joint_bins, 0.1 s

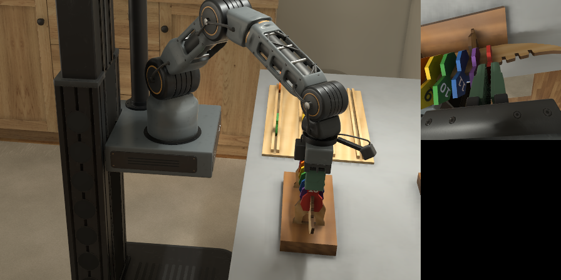R joints 49 40 71 0 70 -47, 419 -421 154, -1 0 -100, -4 -100 0, 6. Torso joints 397. Base. Camera 299 -1675 888, -7 89 -46, 100 9 2

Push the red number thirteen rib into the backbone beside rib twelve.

128 128 128 128 128 128 56 128 128 128 128
